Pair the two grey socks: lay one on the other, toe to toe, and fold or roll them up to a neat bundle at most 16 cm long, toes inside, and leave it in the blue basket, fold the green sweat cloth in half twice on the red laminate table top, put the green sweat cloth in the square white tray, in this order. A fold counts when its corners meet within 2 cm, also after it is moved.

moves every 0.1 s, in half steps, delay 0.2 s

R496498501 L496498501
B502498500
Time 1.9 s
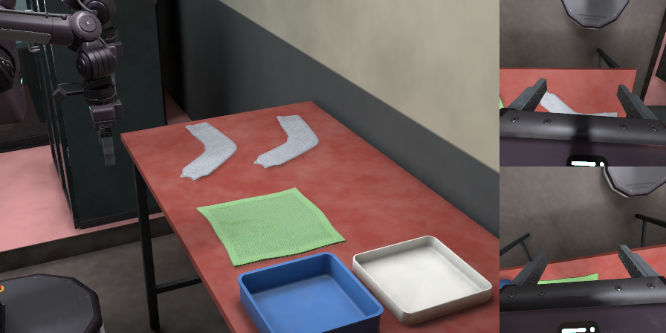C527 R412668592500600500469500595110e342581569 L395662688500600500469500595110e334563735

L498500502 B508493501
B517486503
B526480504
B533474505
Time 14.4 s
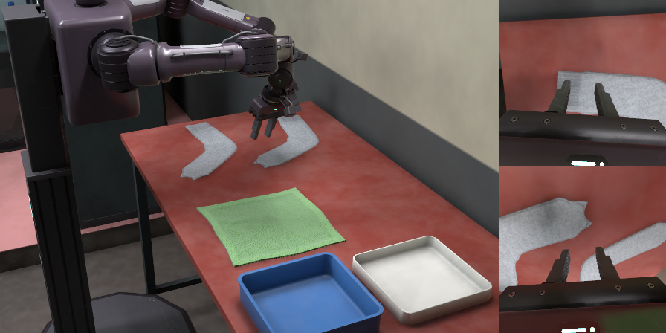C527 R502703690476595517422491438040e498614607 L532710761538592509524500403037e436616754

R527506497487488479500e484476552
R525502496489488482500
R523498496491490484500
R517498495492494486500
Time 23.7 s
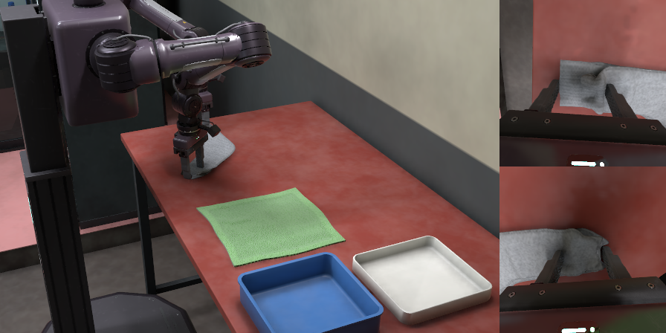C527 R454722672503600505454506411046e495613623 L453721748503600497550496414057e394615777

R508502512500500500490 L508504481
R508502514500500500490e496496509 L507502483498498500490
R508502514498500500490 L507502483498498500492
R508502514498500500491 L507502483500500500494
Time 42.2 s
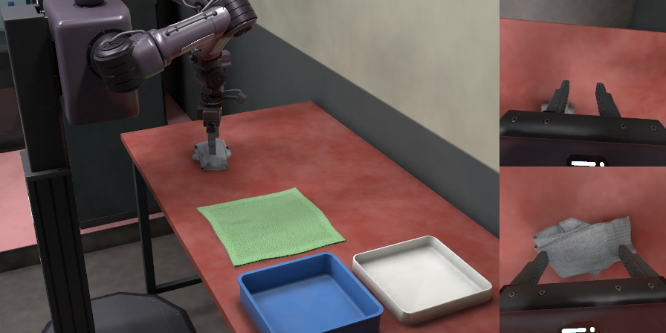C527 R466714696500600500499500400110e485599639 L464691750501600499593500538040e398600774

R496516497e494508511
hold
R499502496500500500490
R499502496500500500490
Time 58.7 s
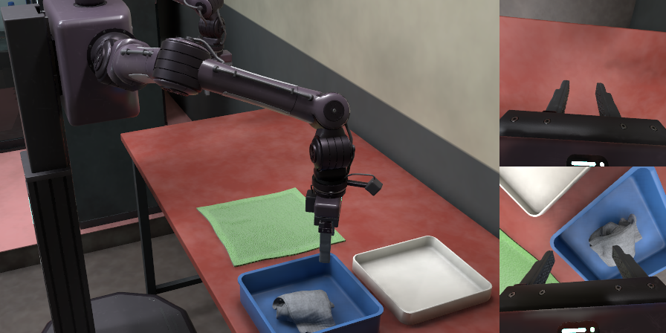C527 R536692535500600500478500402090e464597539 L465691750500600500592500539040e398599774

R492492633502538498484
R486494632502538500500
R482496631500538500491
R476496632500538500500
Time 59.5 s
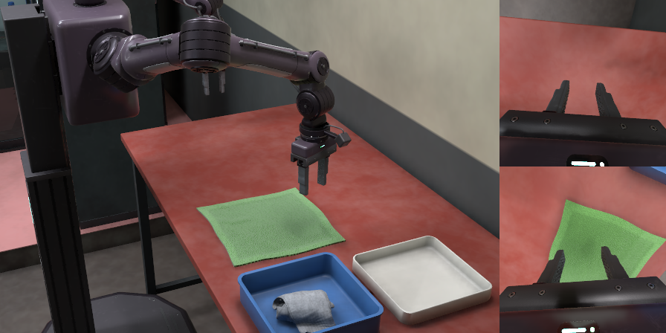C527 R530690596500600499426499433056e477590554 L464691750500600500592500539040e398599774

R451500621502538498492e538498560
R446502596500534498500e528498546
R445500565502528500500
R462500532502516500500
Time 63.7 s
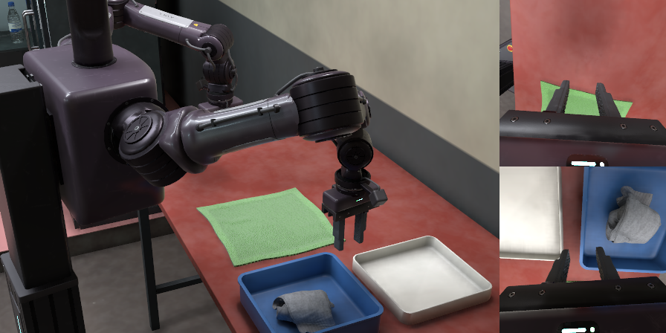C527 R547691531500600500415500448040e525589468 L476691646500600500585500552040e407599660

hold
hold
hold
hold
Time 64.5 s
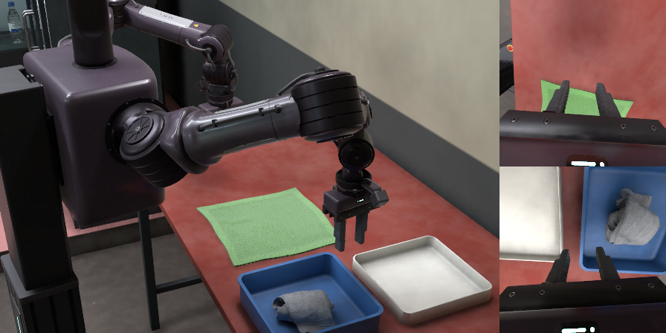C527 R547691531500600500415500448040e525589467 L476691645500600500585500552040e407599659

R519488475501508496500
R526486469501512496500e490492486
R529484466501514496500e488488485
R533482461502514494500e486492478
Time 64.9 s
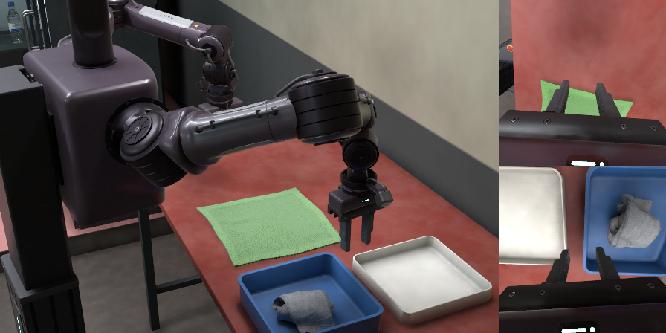C527 R550689527502600501413502451040e523589464 L476691645500600500585500552040e407599659

R533482454502516494500e485496471
R533480448504520495500e481498468
R532480444506522496500e478500465
R531482441506522496500e479506463
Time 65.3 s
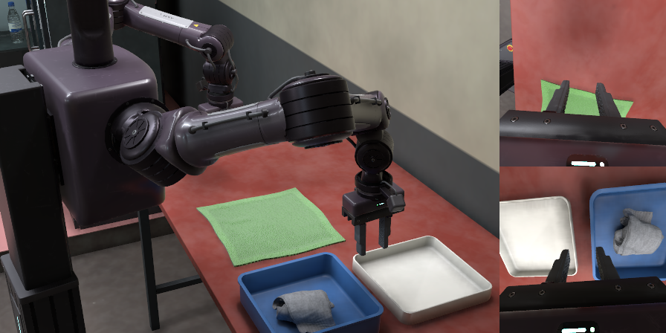C527 R557686519506600502408506462040e520587457 L476691645500600500585500552040e407599659

R529484440506522496500e477508462
R525488441508524496500e475510462
R521492440511524500500e474518459
R516498442513524500500e474524459
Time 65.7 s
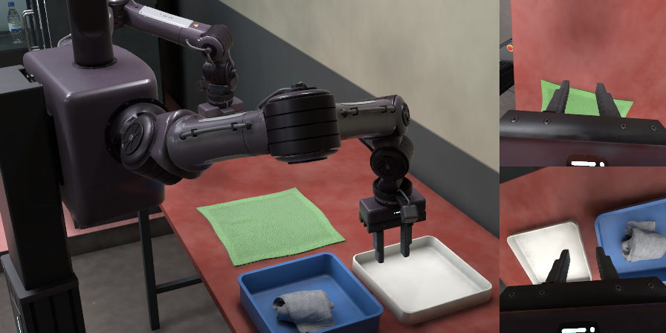C527 R565682506509599505403510478040e514588448 L476691645500600500585500552040e407599659

R510504448512524502500e475528462
R505510455514524503500e478536465
R499516466515522505500e478542465
R495524477519520507500e482544473
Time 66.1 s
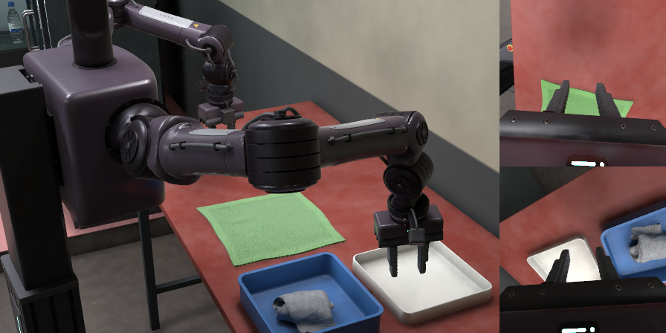C527 R569682494510599512401511497040e507594438 L476691645500600500585500552040e407599659

R491530490519516507500
R488534504520514509500
R485536520522510510500e495562490
R481538538521508512500
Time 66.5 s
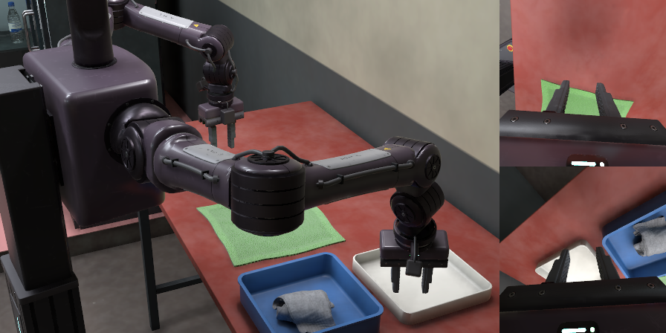C527 R569688489509597525401505513040e503606430 L476691645500600500585500552040e407599659

R478536556521504512500e511574506
R476536568519498511500e514570515
R477528585520494509500e519568524
R475524597519492511500e528568535
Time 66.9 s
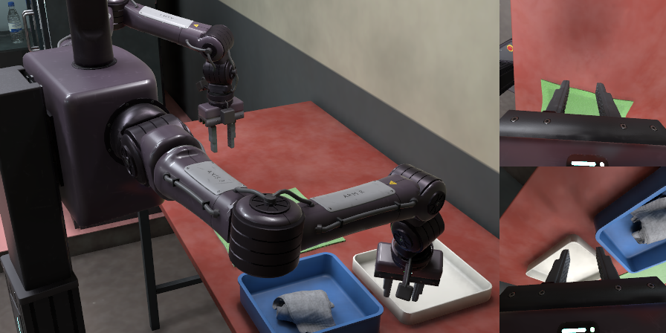C527 R566696497502592540402493519040e503619430 L476691645500600500585500552040e407599659

R476516606518488508500e537562547
R473508613515484505500e542552555
R470500617513480505500e545538560
R465494619511478504500e547530567
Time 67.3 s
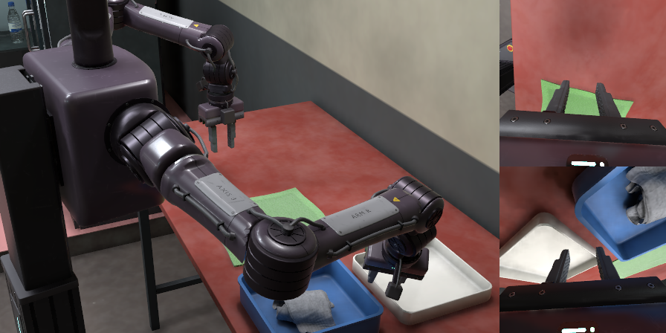C527 R561702521491584554402483509040e510635439 L476691645500600500585500552040e407599659

R459492619509478505500e548520574
R447494621506476508500e551512585
R438498618502476511500e552504594
R432500610498476512500e547494597
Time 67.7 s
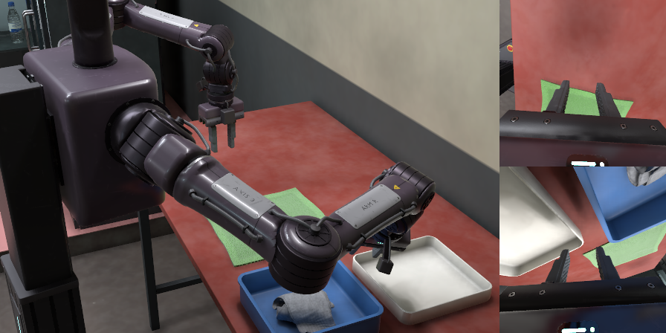C527 R554702544480580557402480494040e518639450 L476691645500600500585500552040e407599659

R433500595493476508500e542480597
R438498580490476505500e536472597
R447498566487478500500e528466595
R458498553484480497500e521458592
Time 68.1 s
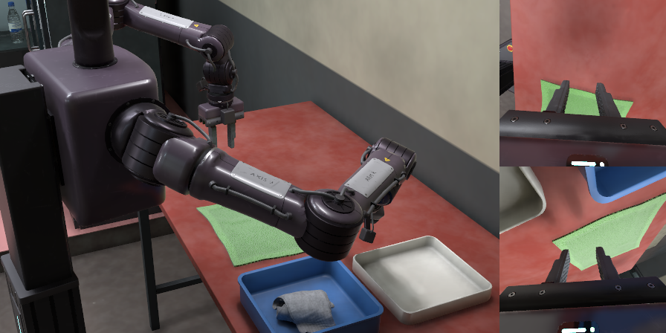C527 R541702569463578550407471476040e528638470 L476691645500600500585500552040e407599659

R469498540482482492500e516450588
R481498529481486489500e511446584
R493496521481488487500e505444578
R502492513481488483500e498444573
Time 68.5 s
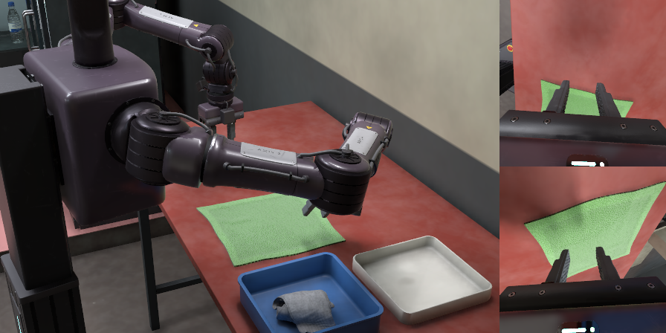C527 R531702582458585532411470465040e534626493 L476691646500600500585500552040e407599659

R512490508481490481500e493446568
R520486505483494481500e490446558
R525484500483496481500e485446554
R530482500486496480500e482452551
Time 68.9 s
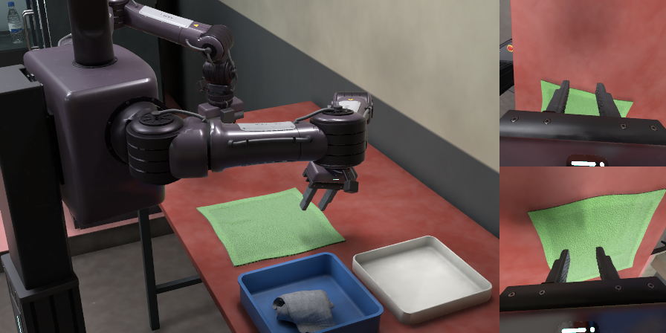C527 R533701585468593516411476462040e532613506 L476691646500600500585500552040e407599659

R530480498488498481500e484460541
R531478496489498482500e482464538
R530478493489498483500e481468538
R527480495491500484500e481472529
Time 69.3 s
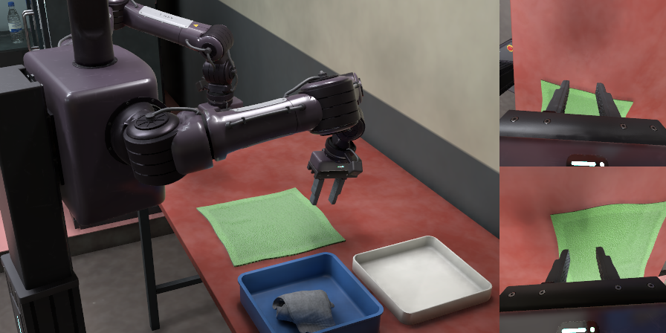C527 R539697586479598507409483462040e530605513 L476691646500600500585500552040e407599659

R523480495494502487500e484474522
R519484494495500490500
R515488495496500492500
R508492494
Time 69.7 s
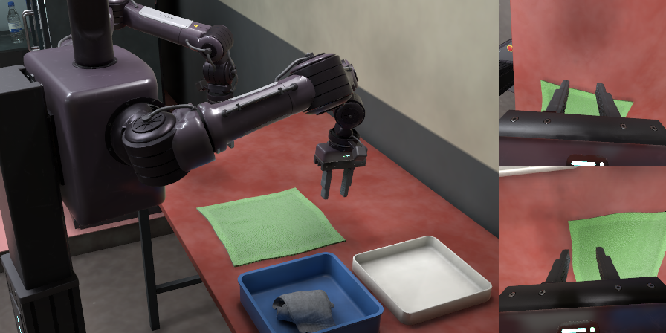C527 R545693585491600500408491463040e527598518 L476691646500600500585500552040e407599659

hold
hold
hold
hold
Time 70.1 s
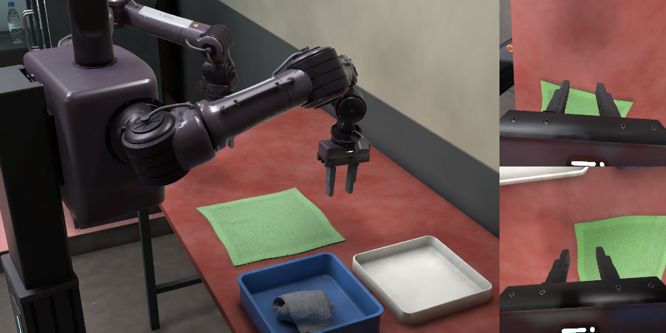C527 R547691585494600498407494463040e526597519 L476691646500600500585500552040e407599659

hold
hold
R499500496
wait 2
R497500497 L505500498
R497510497 L534506493499504502500
R499524496 L567512490499506502500
R501534496 L592518485499508502500
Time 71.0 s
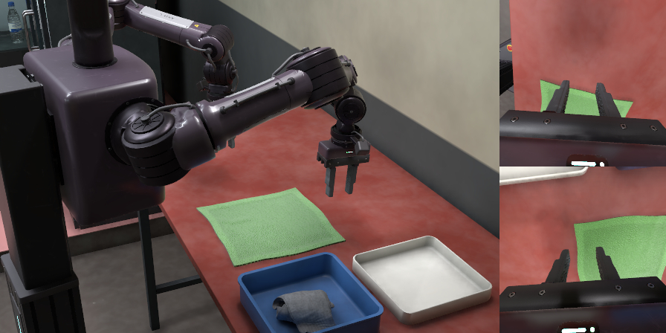C527 R547692585494600498407494463040e526597519 L477691646500600499585500552040e407599659

R501538496501500498500 L603524483499510504500
R499536497 L605528484499510504500
R497536497 L605530484499510502500e615516443
R497534497 L601534484499510502500
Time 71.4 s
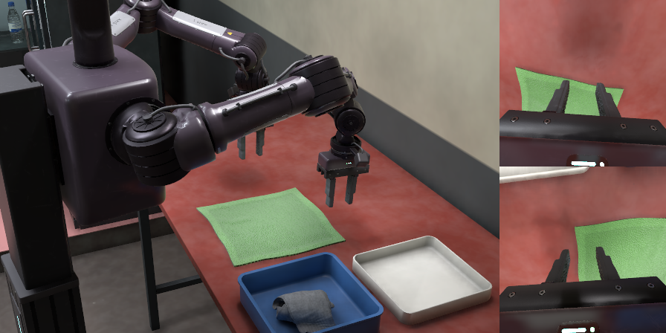C527 R547699585495600498407494463040e526601520 L498696643497600498589503546040e428600655

R497534497 L596538487499510502500
R499530497e493516521 L574544488500508500500
R499526497e494514517 L551544492500508500500
R496512499 L524528498
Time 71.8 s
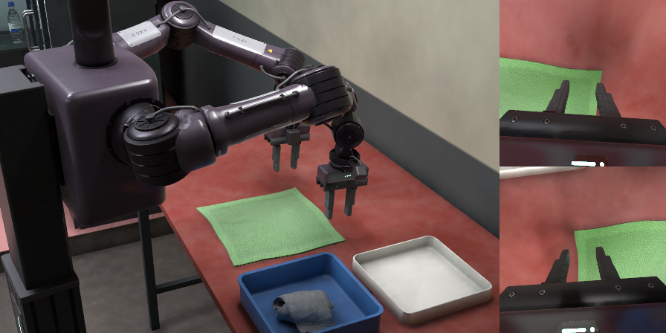C527 R547707585495600498407494463040e527605521 L520705640495600497592506539040e451605641

R496502499500500500500
hold
hold
hold
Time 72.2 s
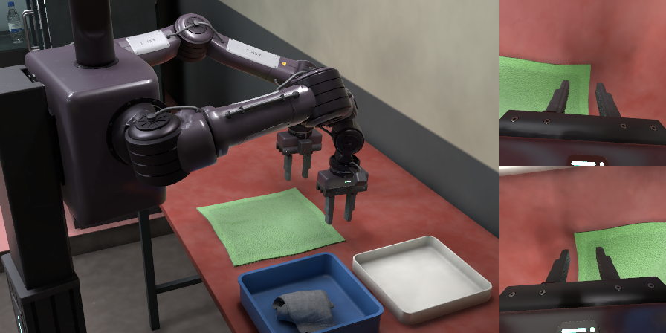C527 R547710585495600498407494463040e527607522 L525710639494600497593506537040e459611633

hold
L496500501
R499498497
hold
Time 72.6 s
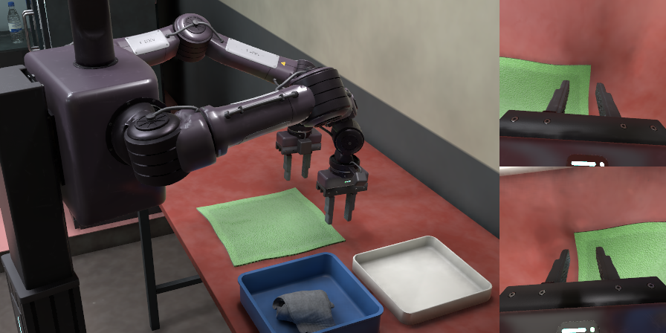C527 R547710585495600498407494463040e526607522 L525710639495600497593506537040e459611633

hold
R498518499 L496518499
R498538499 L496538501502500501500
R499548497 L497546501
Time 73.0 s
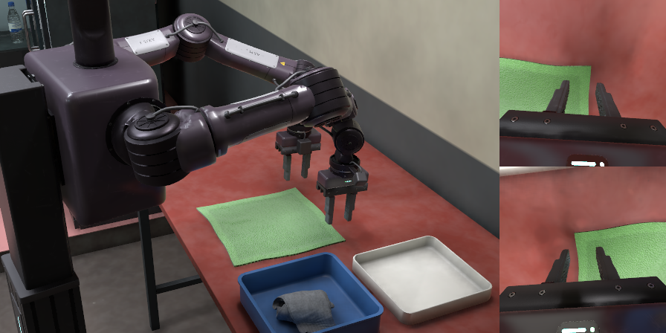C527 R547710585495600498407494463040e526607522 L525710640495600497593506537040e459611634

R501542498 L499542502
R499534497e496536511 L496532499
R496522499500498500487e496532511 L494522498501500498486
R491508495e501520504 L491510497
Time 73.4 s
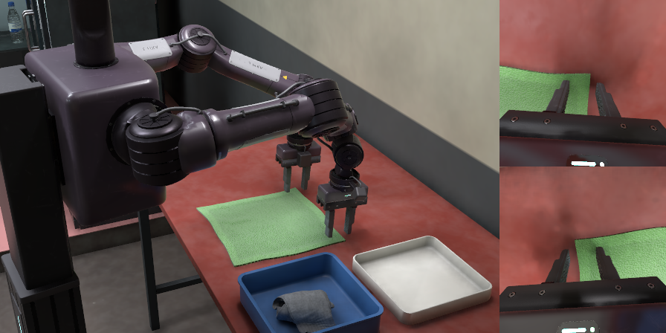C527 R548720585495600498407494463040e526613524 L525720640494600498593506537040e461617631

R486502493500500500473e501510498 L483504494500500500473
R484504492e503504499 L482504492
R484502492500500500460 L482502492500500500462
R486502493 L483502494
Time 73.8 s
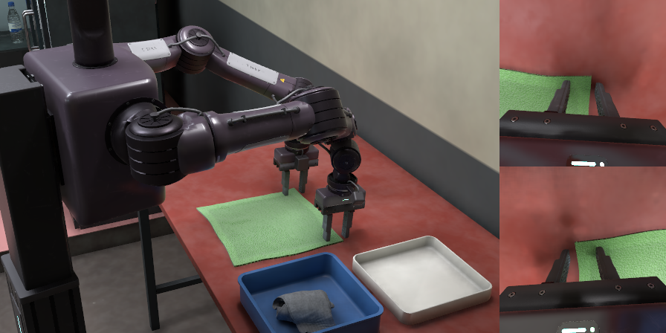C527 R545722584494600498408494462029e527616523 L522722639494600498593506537024e459618633

R486502493 L485502495
L491504497
R495504496 L492504497
hold
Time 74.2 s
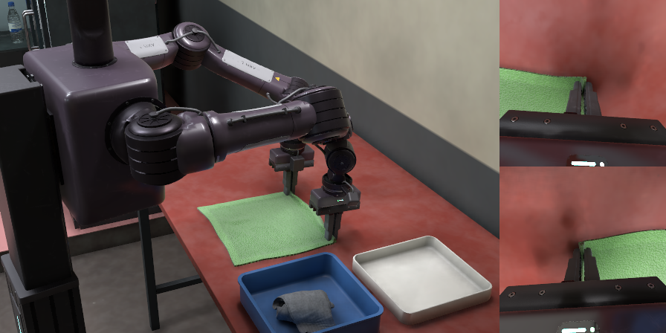C527 R543721583494600498408494462004e527615522 L520722638495600498593506537004e457617635

hold
hold
R491470490 L488470498
R482436485 L479436495
R457420477 L453420484500498500500
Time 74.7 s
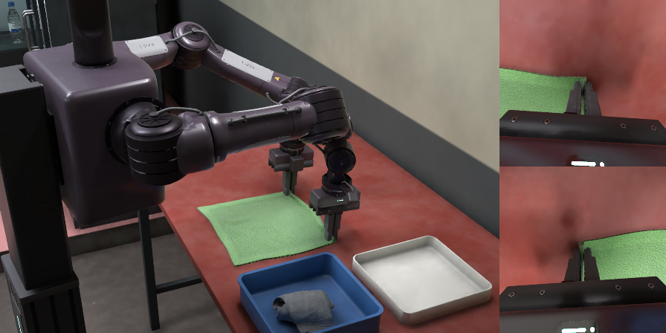C527 R543721583494600498408494462004e528614520 L520721638495600498593506537004e456615637

R429424467 L426424470
R418434463e507462462 L416434467
R420450463498500499500e502466469 L418448467
R425470465 L422468469
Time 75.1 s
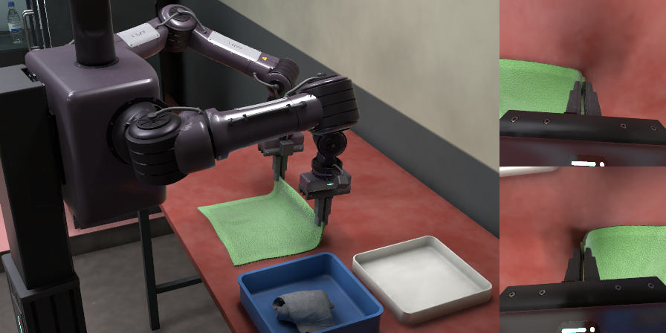C527 R532705578495600498408494462004e531604510 L509705634495600498593505538004e443605648

R429486467 L426486470
R431504467 L430504471
R431520467 L430520471
R433532468 L430532471
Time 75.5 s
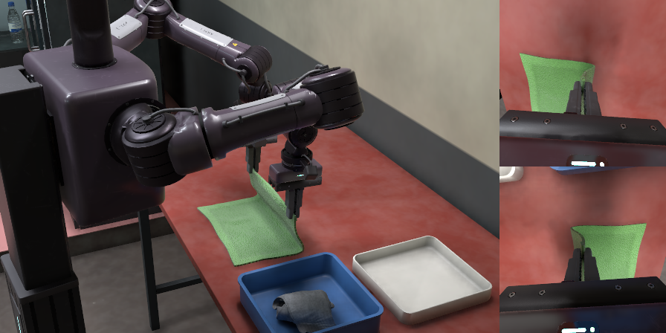C527 R516699571495600498408495462004e531602505 L493699627495600498593505537004e431603654

R436540471 L433540474
R438550472e501528515 L436548476e479520512
R442550471e500528517 L440550477e487520506
R464532481 L463530485
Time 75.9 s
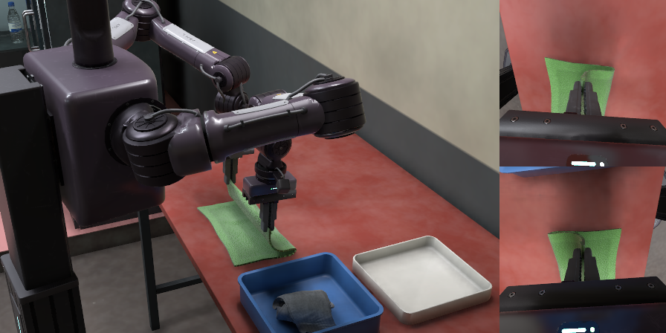C527 R502707565495600498407494462004e532607506 L478707621495600498593505537004e424607657

L485512495
R499502496
hold
R498506493 L496504499
